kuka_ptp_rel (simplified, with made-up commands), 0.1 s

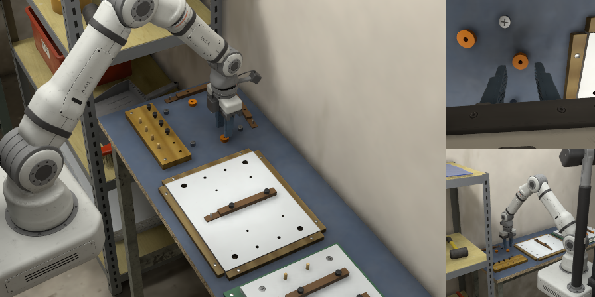R joints -6 40 102 0 38 11, 600 59 44, -1 0 -100, -8 -100 0, 36. Torso joints 544. Base. Camera -238 -1203 1344, 41 62 -67, 84 -55 0

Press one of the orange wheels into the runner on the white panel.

PTP_REL {A1 0.00, A2 0.54, A3 0.03, A4 0.00, A5 -0.59, A6 0.00}
